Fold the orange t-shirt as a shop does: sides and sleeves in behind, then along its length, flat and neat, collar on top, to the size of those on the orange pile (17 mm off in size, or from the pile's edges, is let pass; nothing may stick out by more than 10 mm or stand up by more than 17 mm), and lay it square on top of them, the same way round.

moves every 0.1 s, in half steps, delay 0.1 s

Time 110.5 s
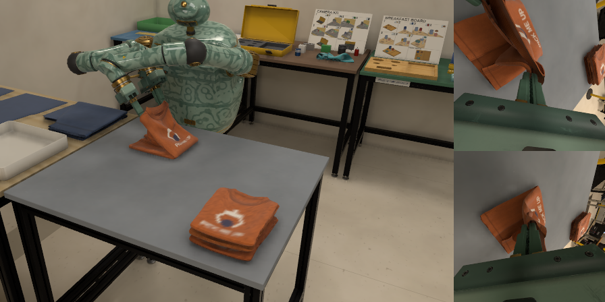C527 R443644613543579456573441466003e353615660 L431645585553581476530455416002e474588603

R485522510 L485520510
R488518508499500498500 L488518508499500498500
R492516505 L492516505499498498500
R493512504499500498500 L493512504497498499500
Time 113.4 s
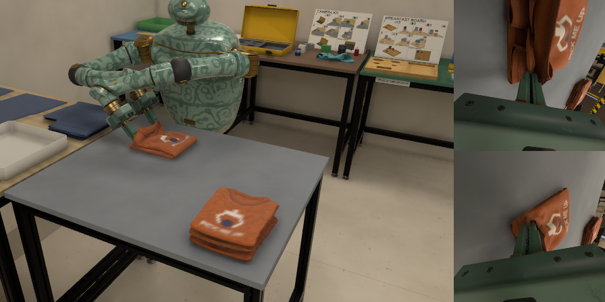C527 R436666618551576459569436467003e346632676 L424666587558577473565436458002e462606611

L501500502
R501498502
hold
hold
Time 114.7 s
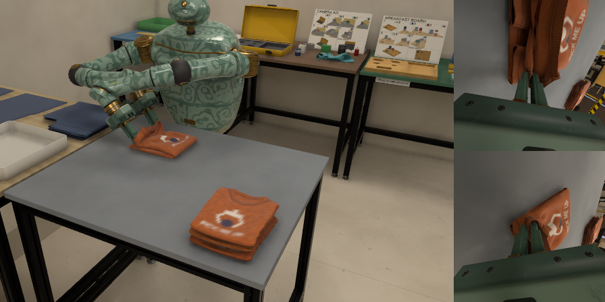C527 R437666617551576460569436467007e346632676 L424666587558577473565436459007e462607611

R499496503 L499496503
R498496501501500502500 L499496503501500502500
R497494502503500505500 L497494502503500505500
R493490504505500508500 L493490504505500508500
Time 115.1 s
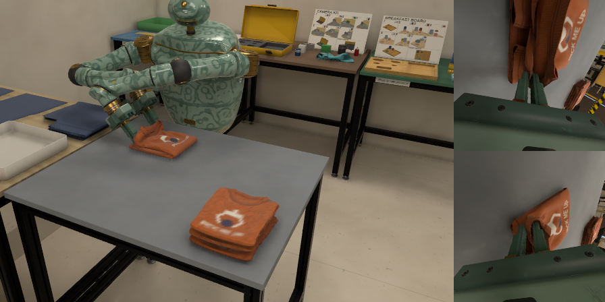C527 R436666618551576459570436467014e346632676 L423666587558577473566436460007e462607611

R490486507505500511500 L490486507505500511500
R487486509505498511500 L487484506505500511500
R487484509506498513500 L485484507506500513500
R485484507507500515500 L485484507507500515500
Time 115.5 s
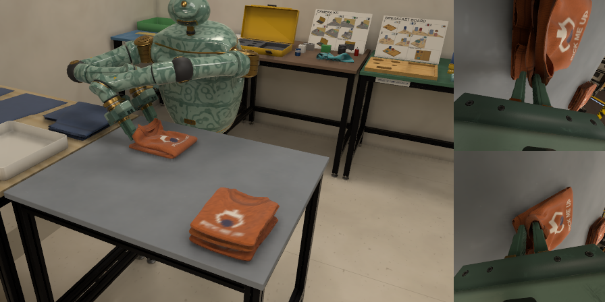C527 R434663619545581463574443465014e346627673 L421663588552582476570443457014e463604609

R487486506507500515500 L487484509507500515500
R485486507506500517500 L487484509507500515500
R484484508506500517500 L484484508506498517500
R484484508508500516500 L484484508506500517500
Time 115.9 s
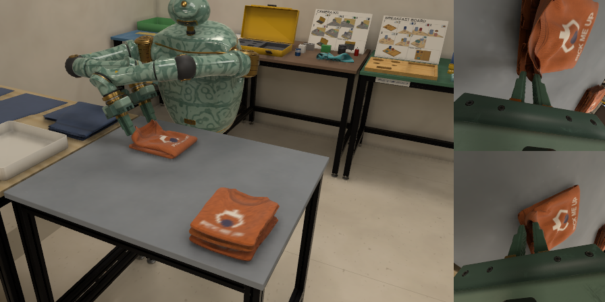C527 R431660620535587467580453462014e347620670 L418660590542588480576454454014e466601606

R484484508508500516500 L485484507508500516500
R484484508508500516500 L484484508508500516500
R482484509507500519500 L482482509508500516500
R482484509507500519500 L483482511508500516500
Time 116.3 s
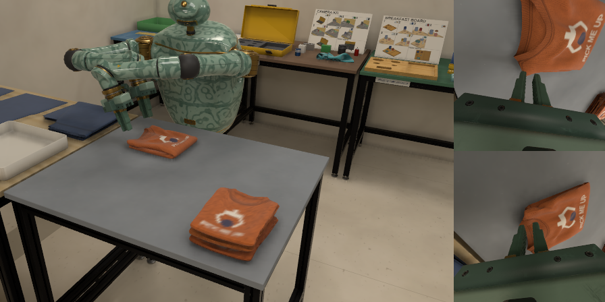C527 R427657622524593472585466460014e348612667 L414657591531594486581466452014e470599603

R485486507506500513500 L487486506506500513500
L495494503503500508500
R499498503501500502500
hold
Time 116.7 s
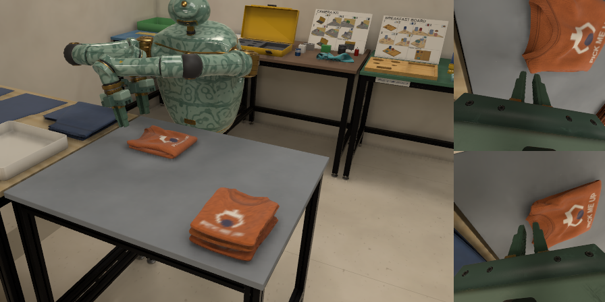C527 R424654623516596476588475459014e349607665 L411654593522597490584476451014e472598601

hold
hold
R501498502500506500505 L509498496500492500506
R503498501502510499500 L522496493498486501505
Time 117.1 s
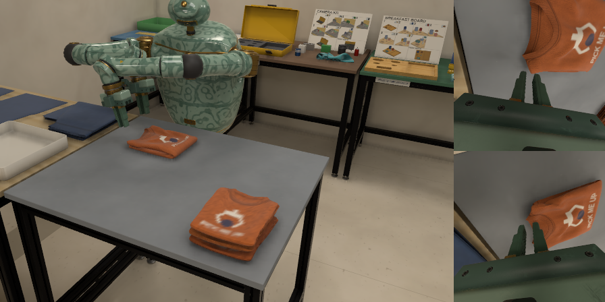C527 R424654623515596476587476458014e349606665 L411654593522597490584476452015e472598601

R502498499504512500500 L526496493499484503500
R500498500503514501503 L526496493499482503503
R500498500503516501500 L528496492499480503500
R503498501503516498503 L528496492499480503506
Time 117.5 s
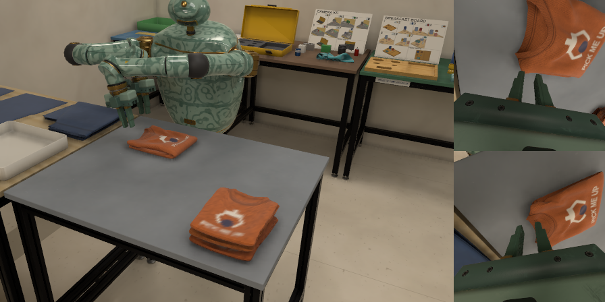C527 R424654623513596477583477449022e350606663 L417653590521597492590478464022e477597597

R503498498502516499500 L529498493499480503500
R502500499503516501504 L531498492498480501504
R502498499504518500500 L531496492499480503500
R502498499504518500505 L531496492499478503505
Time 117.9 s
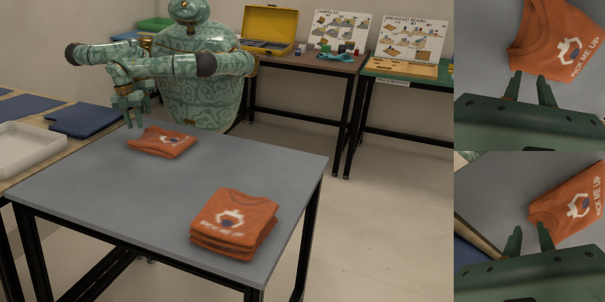C527 R424654623511597478575477438029e351606662 L423653588520598494595479478030e484594593

R503498498503518501500 L532498494499478503500
R502498496503518501505 L532498494498478504505
R502500496504518500500 L532498494498476504500
R503500498503520498506 L532498494499476503505
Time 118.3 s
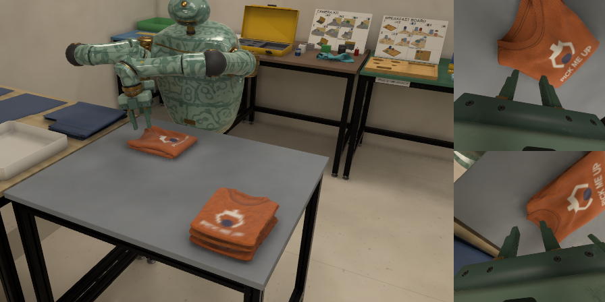C527 R425654622508598479566479428039e353606660 L430653587517598496598482496040e492592589

R503498498503520498500 L531500497499476503500
R502498496504522500508 L533500495499474503508
R505500492506526501500 L534498497499472503500e534480494
R504500488506530501509 L537498498498470504510e539482494
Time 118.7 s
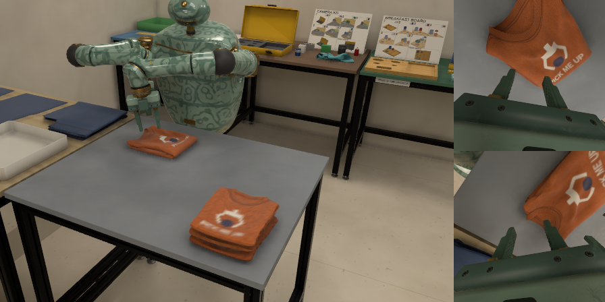C527 R425654621506598482552481417053e355606658 L437653585515599499598485515053e500590587

R505500485506532498500 L538500499498468504500e543486493
R507502481506534498511 L539502501499466506511
R508502476506532498500 L539502501499468506500
R509502473506532498511 L542502502498468504511
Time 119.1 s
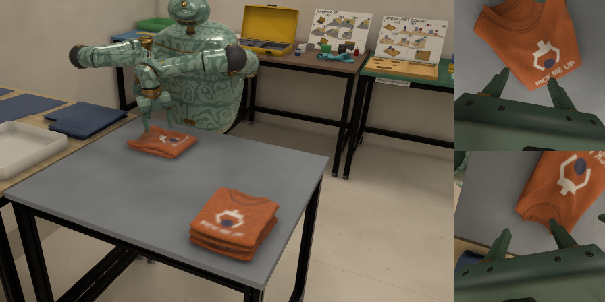C527 R426654617503599486530485406073e359606654 L446654585512599500591489539074e510587585

R507504474506534498500 L541504504499468503500
R506506472506532498510 L538504504498468504509
R508504471506532498500 L537504505499468506500
R509504473506532501508 L535504506500468504509
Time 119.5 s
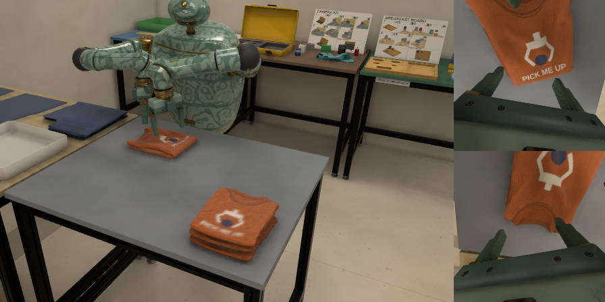C527 R428655610501600491502491400094e364608648 L455655586507600501577494563094e523585585

R507506474506532501500e522512483 L532504505498468504500
R505506478504530500505 L529506505498468504505
R505506482506530498500 L524508504498470504500
R504506483506530498503 L518506502498470504500
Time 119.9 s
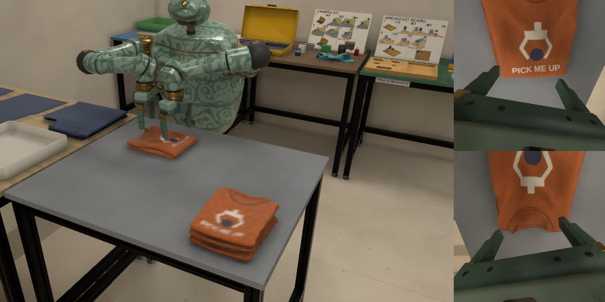C527 R429657605500600495481495402107e368609646 L461656586504600501562497579108e529584585

R504506488504530500500 L514506503500470504500
R503508493504528500500 L508508505500474504500
R501510497502518499500 L504510502499482503500
R500510500500508500500 L503510501498492501500
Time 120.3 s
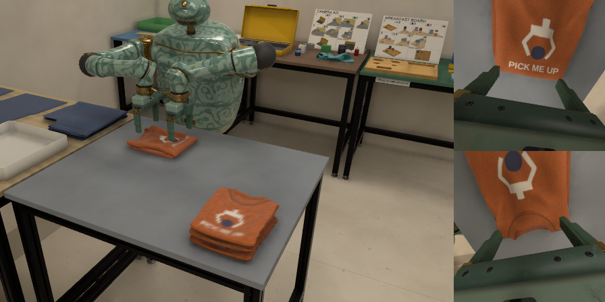C527 R430659602500600500459500409110e371612644 L464658587500600501543499590108e534584586

R501512502 L501512502
R501516502 L501516502
R500518500 L500518500500500500500
R500518500 L498518501
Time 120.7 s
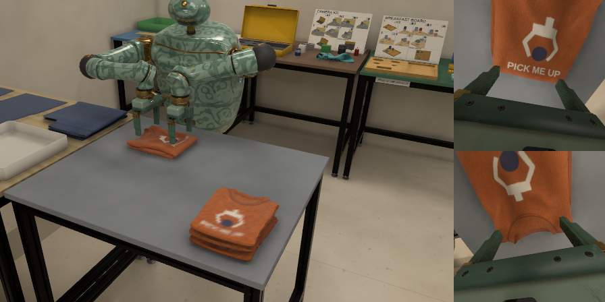C527 R430663602500600500458500409110e371614644 L464662587500600500542500591108e533586585

R501518502 L499520503
R499518503 L501520502
R498518501 L501518502
R501518502 L500518500
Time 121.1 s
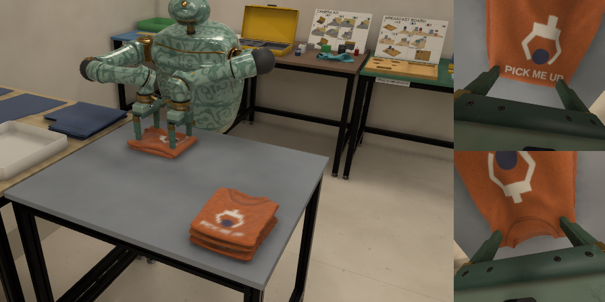C527 R430667602500600500458500409110e371617644 L464667587500600500542500591108e533589584

R501510502
L501502502
hold
hold
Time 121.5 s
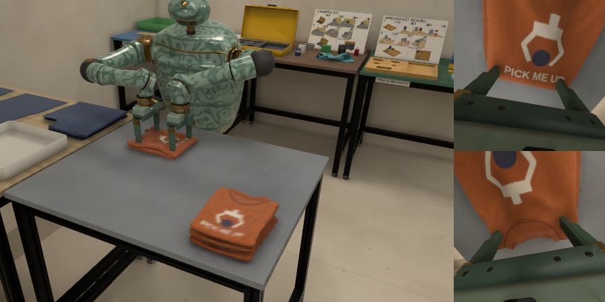C527 R430668603500600500458500409110e371618644 L464668587500600500542500591108e532590584

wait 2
R501504502 L500504500
R500508500 L500508500
R500510500 L501510502
R501510502 L501510502
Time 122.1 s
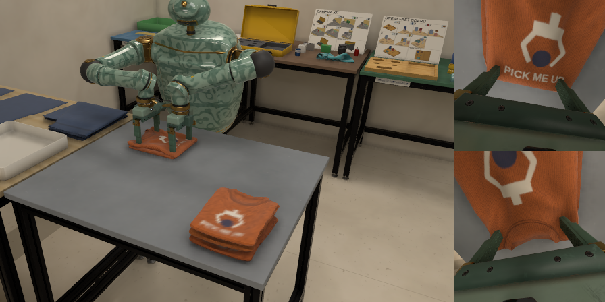C527 R430670602500600500458500409110e371618644 L464669587500600500542500591108e532590584

R501510502 L501510502
R500510500 L500510500
R500512500 L500512500
R501510502 L501510502
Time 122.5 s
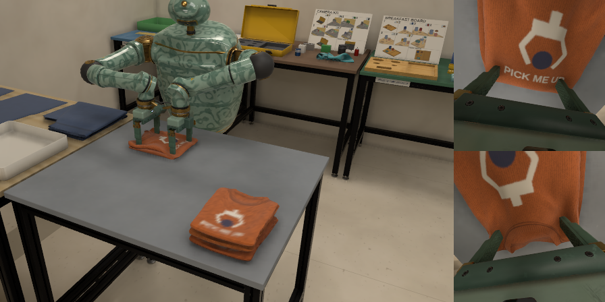C527 R430672602500600500458499409110e371619644 L464671587500600500542500591108e532592583

R500498500 L500498500
L500498500
hold
hold
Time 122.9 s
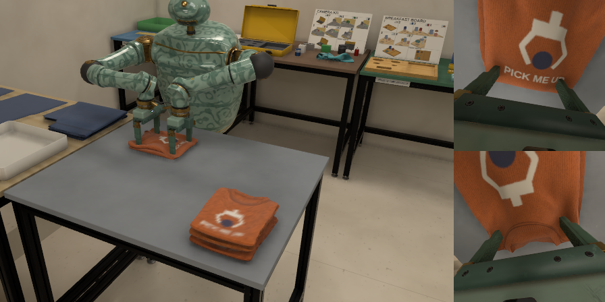C527 R430671602500600500458500409110e371619644 L464671587500600500542500591108e532592583

hold
hold
R501502502
L501502502
L501504502
R500504500
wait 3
L501504502
hold
hold
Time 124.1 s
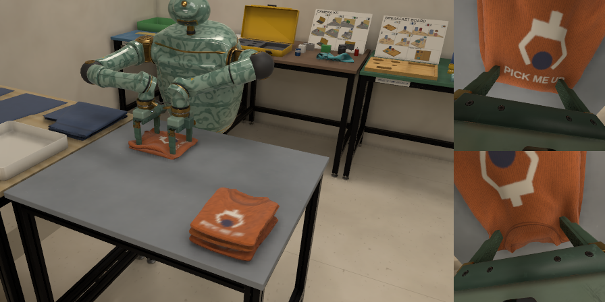C527 R430672602500600499458499409110e371619644 L464671587500600500542500591108e532592583

R501492502502500499500 L501492502
R501482502 L501482502502498499500
R500476500 L500476500
R499472503 L500474500
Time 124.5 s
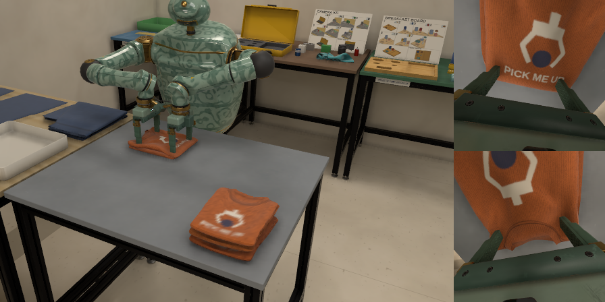C527 R430669602500600500458500409110e371618644 L464669587500600500542500591108e532591583

R499474503 L501476502
R500478500502500499473 L499478503502500499474
R502484499 L500482500
R504488500500500500460 L500488500500500500460
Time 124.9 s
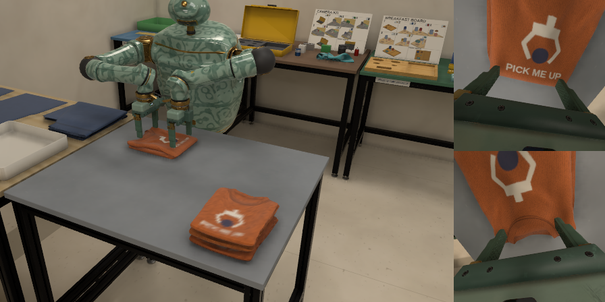C527 R430664602501600501458501409083e371615644 L464664587500600501541499591108e533588584

R508490497498500501467 L498492501500500500460
R514492496500500500479 L499492503500500500460
R516496495 L499494503
R516498495 L499498503500500500460
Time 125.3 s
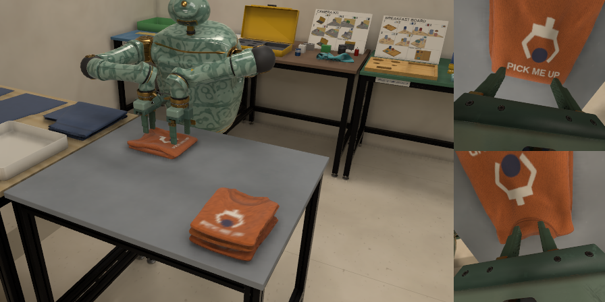C527 R432662601501600501458501409033e373613642 L463662587500600501541499591068e533586585

R509498496 L498498501500500500465
hold
hold
hold
L501500502
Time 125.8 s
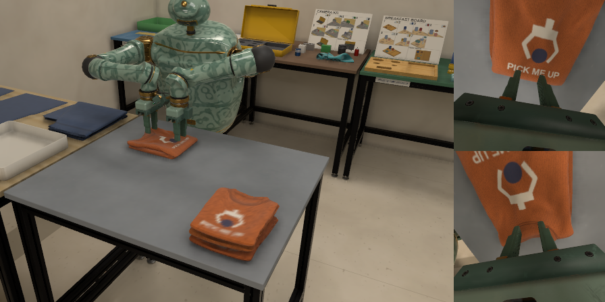C527 R434662601501600501458501409033e374613642 L463662587500600501541499591033e533586585

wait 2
R501506502498500501500 L501504502497502499500
R503510501 L503510501
R506514501498500501500 L503514501
R507514500 L502516499498500501500
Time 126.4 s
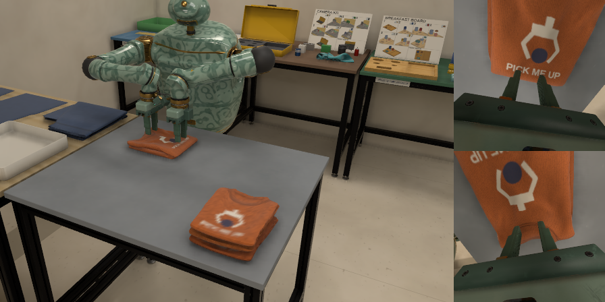C527 R434664601500600500458500409033e374614642 L464664587501600500542500591033e533587584

R507514503 L502516499
R506514501 L503516501
R506512501 L503514501
R504510500 L503512501
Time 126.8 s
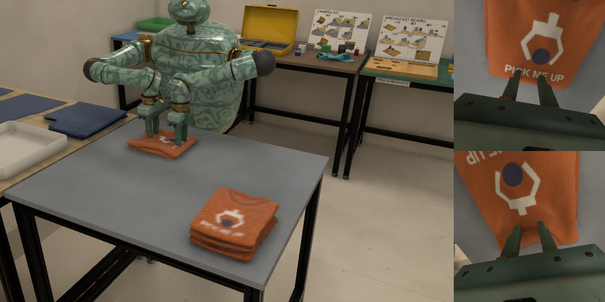C527 R435667601501600500458500409033e375616641 L464667587499600499542501591033e533589584

R503506501 L501508502
hold
hold
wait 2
R503500501 L500502500
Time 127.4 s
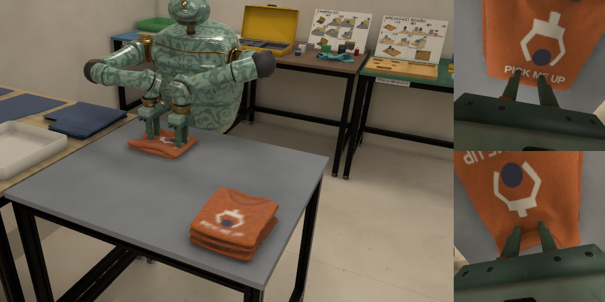C527 R435669601501600500458500409033e375617641 L464669587499600500542501591033e534591584

R501504502 L500506500
R500508500 L500510500
R500508500 L500512500
R501508502 L501512502
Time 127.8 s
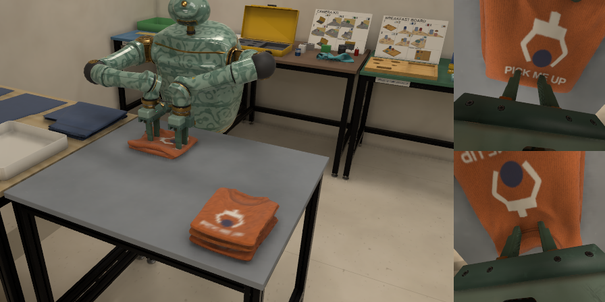C527 R435670601501600500458500409033e376618641 L464671586499600499542501591033e533592583

R501508502 L501512502
R500508500 L501512502
R500506500
R500498500500500500500 L500498500499500498500
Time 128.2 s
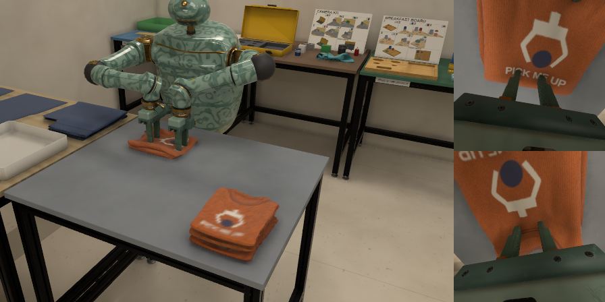C527 R435671601501600499458500409033e376619642 L464672587499600499542501591033e533593583

R500498500501500502500
L500502500501500497500
R501502502
hold
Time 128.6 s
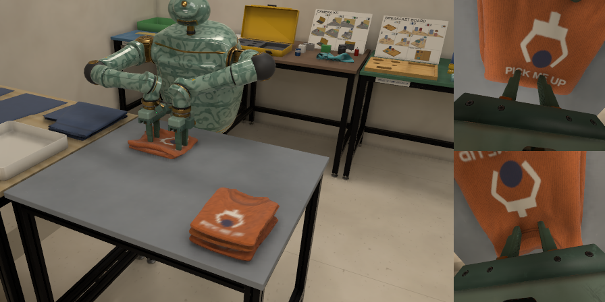C527 R435671601501600500457500410033e376619641 L464671586499600499542501591033e533592583

hold
hold
L501502502500500496500
R501504502
L500504500
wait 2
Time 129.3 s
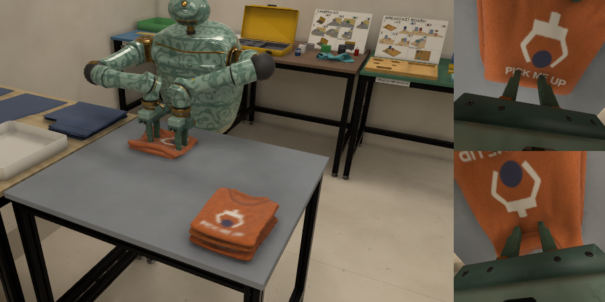C527 R435671601501600500457500410033e375619642 L464672586499600499542501591033e533592583

R500504500
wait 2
R501494502500498504500 L501492502
R501484502502496506500 L501482502502500496500
R499478503 L500474500
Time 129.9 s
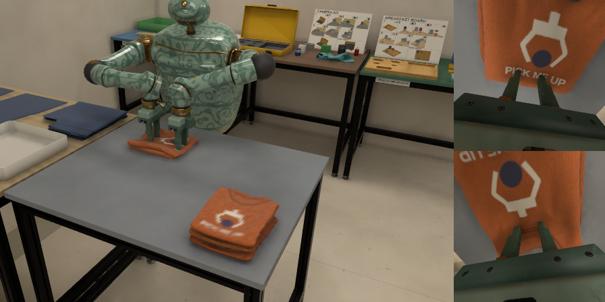C527 R435670600501600499458500409033e375618641 L464671587499600500542501591033e533592583

R498476504 L499472498
R493476504 L497472499
R489474505 L497474499
R486476504 L499476498
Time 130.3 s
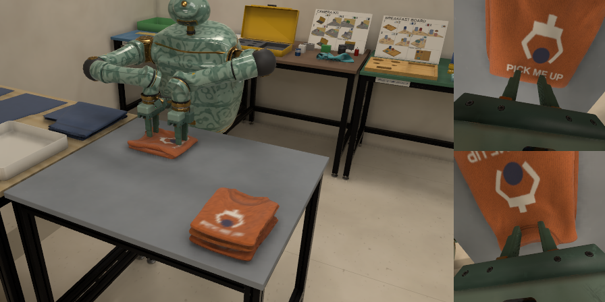C527 R434665601500600500458500409033e375615641 L464665586500600500542500591033e534589584

R483480504 L499480498
R478484492 L495484489
R474486479 L486486475
R469490463 L478488462
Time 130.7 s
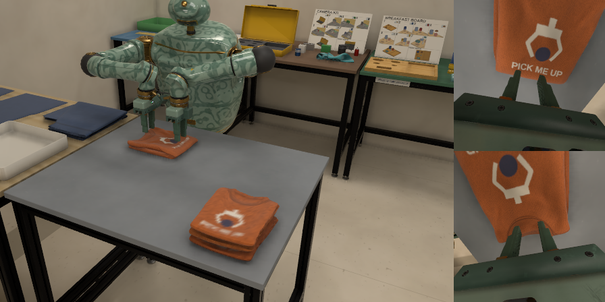C527 R430661600499600500459500409033e373611642 L463661584501600500542499591033e533587585

R464492452 L471490452
R466494448 L469494449
R468496447 L471496447
R470500450 L473500451
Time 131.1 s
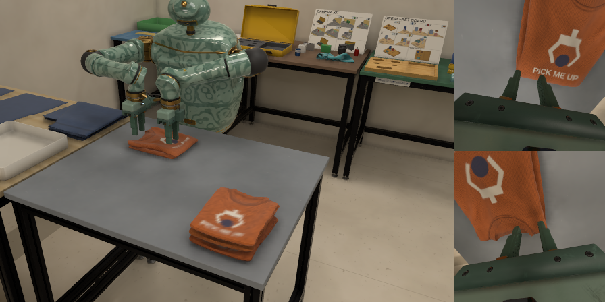C527 R422659589499600501459500409033e374608642 L457659573501600501542499591033e527588584

R474504452 L474504452
R475508454 L473508455
R477512458 L476512456497500499500
R483514466 L483514466
